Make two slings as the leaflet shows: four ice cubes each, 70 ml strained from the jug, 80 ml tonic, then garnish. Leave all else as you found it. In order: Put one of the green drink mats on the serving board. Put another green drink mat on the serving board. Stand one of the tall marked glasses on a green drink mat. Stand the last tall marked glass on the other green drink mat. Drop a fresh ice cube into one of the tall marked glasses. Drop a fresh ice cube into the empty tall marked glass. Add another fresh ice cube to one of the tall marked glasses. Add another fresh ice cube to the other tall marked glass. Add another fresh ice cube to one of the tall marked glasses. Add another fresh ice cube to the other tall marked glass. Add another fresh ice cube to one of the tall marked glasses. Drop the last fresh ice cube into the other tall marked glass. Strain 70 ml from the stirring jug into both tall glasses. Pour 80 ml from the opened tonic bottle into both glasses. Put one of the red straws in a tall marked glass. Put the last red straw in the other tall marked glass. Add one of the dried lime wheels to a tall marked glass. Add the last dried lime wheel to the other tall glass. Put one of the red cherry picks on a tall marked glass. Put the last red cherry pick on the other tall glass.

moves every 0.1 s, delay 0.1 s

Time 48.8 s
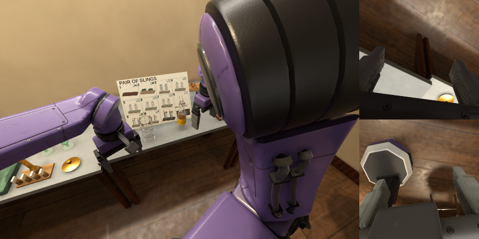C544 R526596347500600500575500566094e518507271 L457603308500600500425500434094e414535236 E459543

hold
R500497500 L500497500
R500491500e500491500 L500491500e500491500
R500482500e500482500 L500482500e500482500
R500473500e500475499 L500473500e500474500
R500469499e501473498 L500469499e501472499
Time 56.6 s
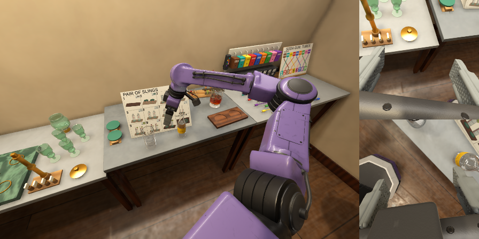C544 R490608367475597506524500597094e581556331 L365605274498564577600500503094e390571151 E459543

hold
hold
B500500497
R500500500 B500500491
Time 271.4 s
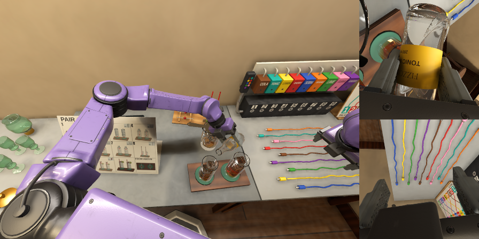C551 R629605299547587518465500594094e630547211 L561634322560572465566430470053e449570325 E520551

hold
hold
hold
L500498500501500498500
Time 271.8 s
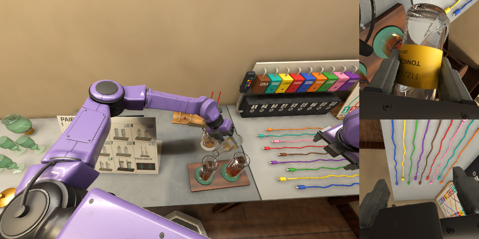C551 R629605299547587518465500594094e630547211 L559634320560572464565431470053e447570326 E520551

L501497500503500496500
L502495501507500491500
L504493502510500487500
L504491503512500484500
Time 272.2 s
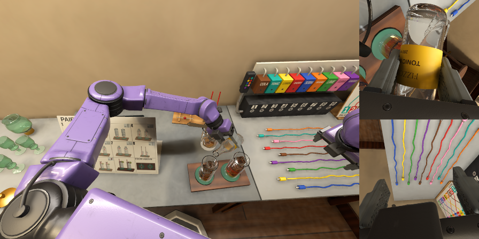C551 R629605299547587518465500594094e630547211 L560634320563570466562429467053e446570326 E520551

L503489502513500483500
L502486501513500482500
L501482500514500482500
L500480499513500483500
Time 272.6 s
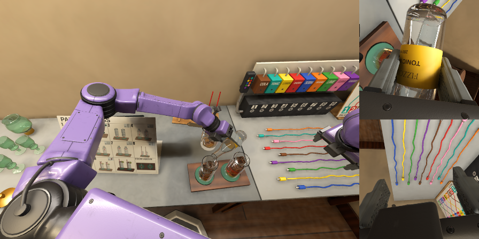C551 R629605299547587518465500594094e630547211 L561630321575561476548424456053e440572325 E520551

L499480498512500484500
L498484499509500488500
L498490499506500492500
L499495500
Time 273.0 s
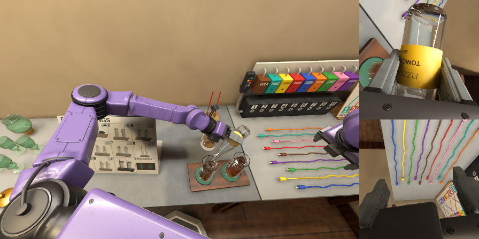C551 R629605299547587518465500594094e630547211 L561624321586549485534424445053e433573325 E520551

L500498499501500498500
hold
hold
L500499500
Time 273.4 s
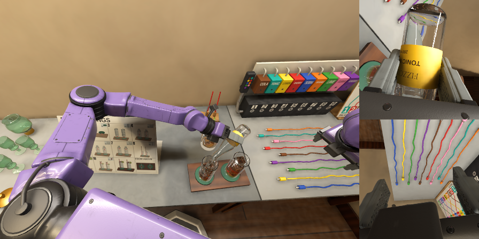C551 R629605299547587518465500594094e630547211 L561623321588546486531424443053e432574324 E520551

hold
hold
hold
hold
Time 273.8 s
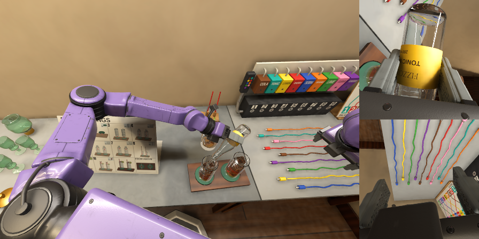C551 R629605299547586518465500594094e630547211 L561623321588546486531424443052e432574324 E520551

hold
hold
hold
hold
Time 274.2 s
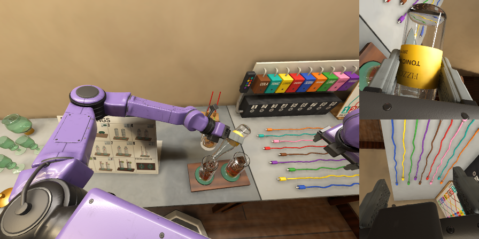C551 R629605299547586518465500594094e630547211 L561623321588546486531424443052e432574324 E520551

hold
hold
hold
hold
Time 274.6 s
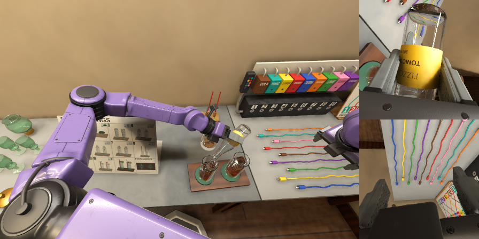C551 R629605299547586518465500594094e630547211 L561623321588546486531424443052e432574324 E520551

hold
hold
hold
L499500500500500501500
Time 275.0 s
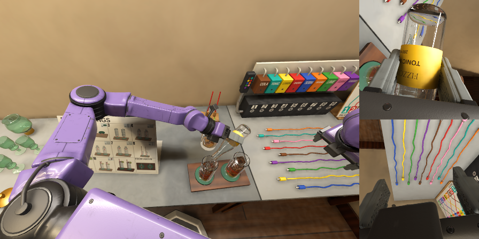C551 R629605299547586518465500594094e630547211 L561623321588546486531424443052e432574324 E520551

L499502500499500502500
L500507500495500506500
L501514500491500511500e512497502
L501518500488500515500e519494503
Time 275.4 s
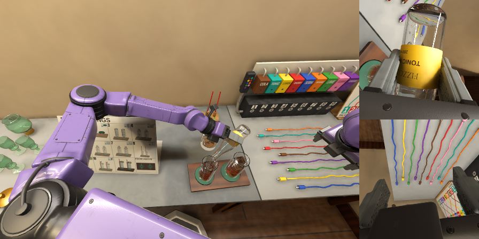C551 R629605299547586518465500594094e630547211 L561624321586548485533424444052e433573324 E520551

L500519500487500517500
L499517500486500518500
L497513499486500519500
L496510497486500518500
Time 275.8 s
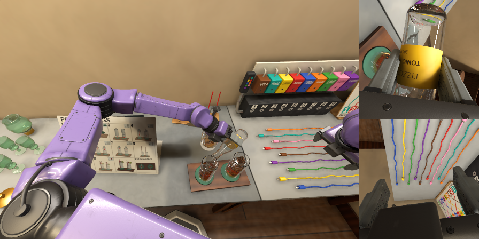C551 R629605299547586518465500594094e630547211 L561630321576561477547424456052e439572325 E520551

L495508496487500517500
L496506496489500513500
L497503498493500509500
L499501499496500505500
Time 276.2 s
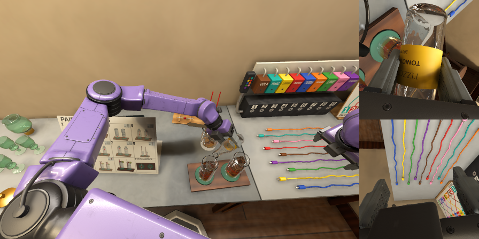C551 R629605299547586518465500594094e630547211 L560634320563570466562429468052e446570326 E520551

hold
hold
hold
hold
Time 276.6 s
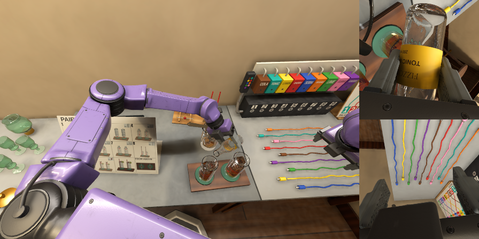C551 R629605299547586518465500594094e630547211 L559634320559572464565431470052e448570326 E520551

hold
hold
L499499499
hold
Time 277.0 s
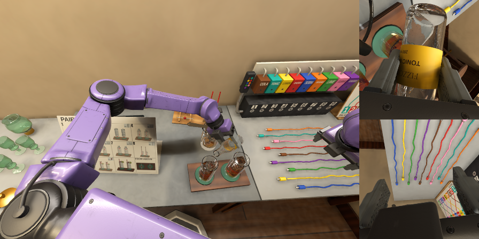C551 R629605299547586518465500594094e630547211 L559634320559572464565431470052e448570326 E520551

hold
hold
hold
hold
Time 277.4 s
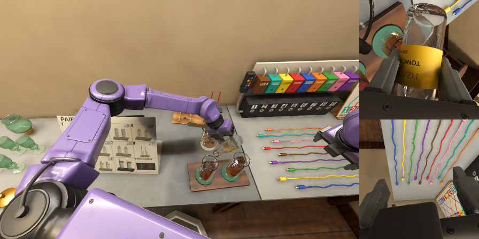C551 R629605299547586518465500594094e630547211 L559634320559572464565431470052e448570326 E520551

hold
hold
hold
hold
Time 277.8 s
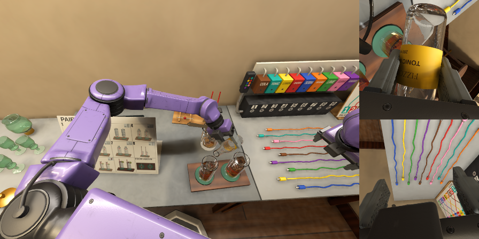C551 R629605299547586518465500594094e630547211 L559634320559572464565431470052e448570326 E520551

hold
hold
hold
hold
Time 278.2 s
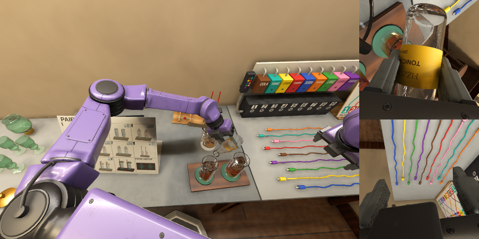C551 R629605299547586518465500594094e630547211 L559634320559572464565431470052e448570326 E520551

hold
hold
hold
hold
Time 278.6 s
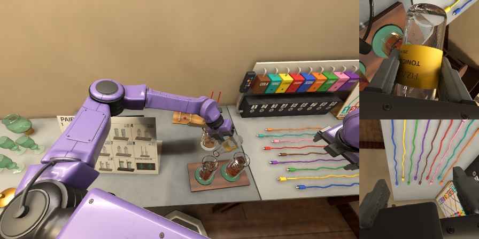C551 R629605299547586518465500594094e630547211 L559634320559572464565431470052e448570326 E520551

hold
hold
hold
hold
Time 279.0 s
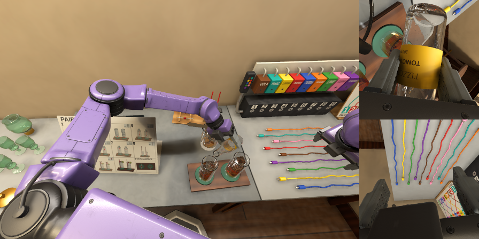C551 R629605299547586518465500594094e630547211 L559634320559572464565431470052e448570326 E520551

hold
hold
L499500499498500502500
L497501498496500505500
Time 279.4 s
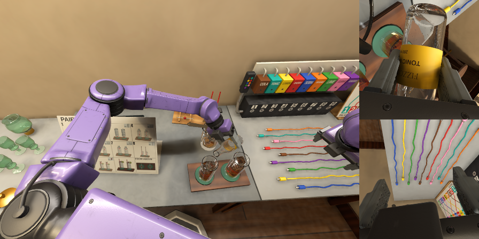C551 R629605299547586518465500594094e630547211 L559634320559572464565431470052e448570326 E520551

L494500496492500510500
L490497495490501514500
L484487493489505516500
L479476493489509516500
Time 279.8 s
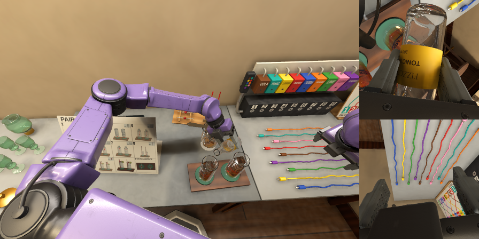C551 R629605299547586518465500594094e630547211 L558634319552574458572435475052e450568325 E520551

L472464493491514514500
L467456493493518512500
L463452493494521511500
L460454493495522510500
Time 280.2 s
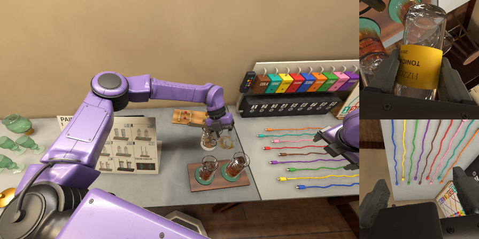C551 R629605299547586518465500594094e630547211 L547622316530576442578446469052e453559324 E520551

L455464490496522511500
L451476487496522511500
L445490484497522511500
L441500481498523511500
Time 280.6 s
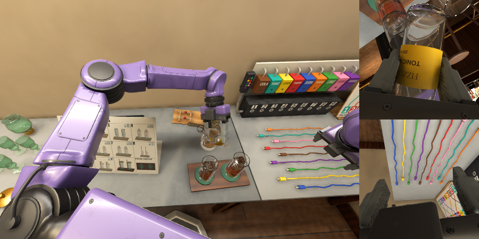C551 R629605299547586518465500594094e630547211 L534611313508576435575453454052e452553323 E520551

L438507479499523512500
L437508479499523512500
L437509479499522512500
L437509480500522512500e486483494
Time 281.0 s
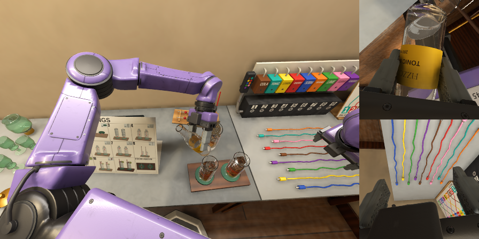C551 R629605299547587518465500594094e630547211 L514613306481574435567461436052e447548322 E520551

L437509480501522511500e487482493
L438509481502523511500
L438509481503523511500
L439510482504523511500
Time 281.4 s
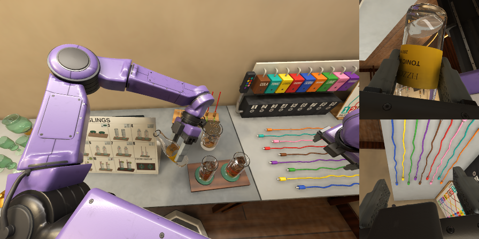C551 R629606299547587518465500594094e630547211 L491617299453570446550471419052e441541319 E520551

L442515483504522511500
L447521485504522510500
L453530488505522510500
L459538491506523510500
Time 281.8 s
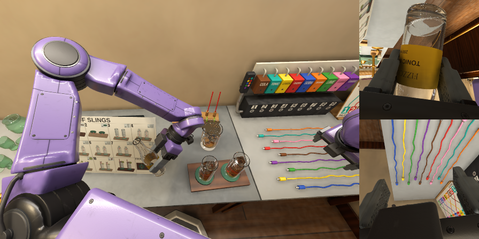C551 R629606299547586518465500594094e630547211 L474621294435566461534479408052e439539318 E520551

L463544492507523509500
L467547493507523508500
L468549493507522507500
L470549494508521506500
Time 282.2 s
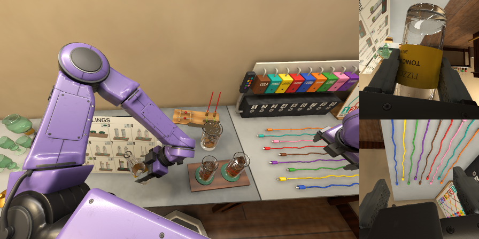C551 R629606299547586518465500594094e630547211 L460635291421559486510489401052e448543320 E520551

L472546494507520505500
L476542495507518504500
L484534496504512503500
L491526498503507501500
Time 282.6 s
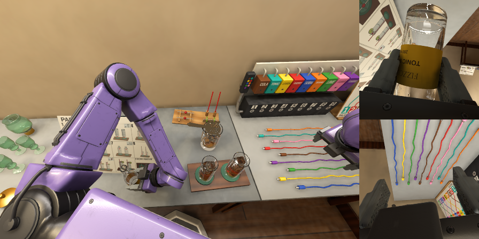C551 R629606299547586518465500594094e630547211 L450652289416553510486498401052e463556322 E520551

L497518499
L499512500500501500524
L500507500
hold
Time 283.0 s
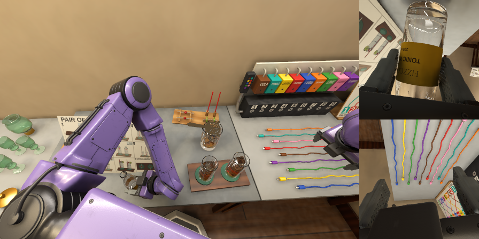C551 R629606299547586518465500594094e630547211 L448660288416552517480500402076e468564322 E520551

hold
hold
hold
L504497499
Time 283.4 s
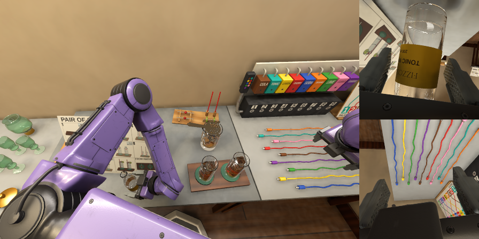C551 R629606299547586518465500594094e630547211 L448660288416552517480500402076e468565322 E520551

L510493498
L520486496
L527480495501498499500
L526471497501492494500
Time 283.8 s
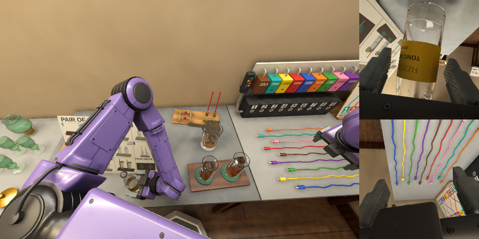C551 R629606299547586518465500594094e630547211 L452657288416552517480500402076e470562321 E520551

L520464501501484490500
L510456506501476484500
L503452511502471480500
L500449513503468478500
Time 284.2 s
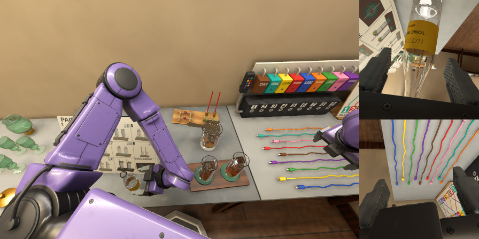C551 R629606299547587518465500594094e630547211 L458647288420560505495502400076e458552322 E520551

L501447514504467478500
L502446514506467478500
L503446515508467479500
L503446517510467480500
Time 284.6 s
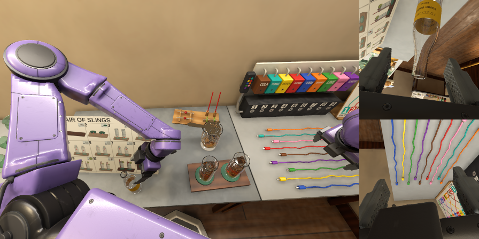C551 R629606299547587518465500594094e630547211 L459627293445581480538503408076e414538309 E520551

L502447519512467481500
L501451524514467483500
L500458529515467484500e453538467
L499469539517467486500e464545478
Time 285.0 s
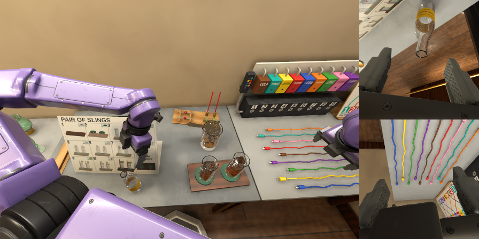C551 R629606299547587518465500594094e630547211 L460611299471593477568503426076e395542296 E520551

L496480548518466488500e475543485
L493490557520466490500
L491496562521466492500
L490499565522466494500
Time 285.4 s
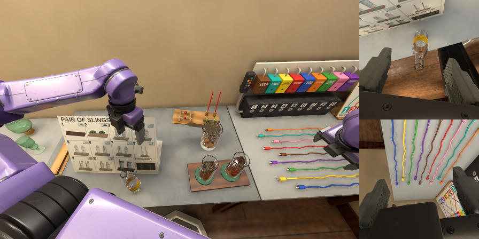C551 R629605299547587518465500594094e630547211 L459602317495600493593502463076e384558289 E520551

L489500566523466496500
L488500566524466499500
L487500566524467501500
L487501564523467503500
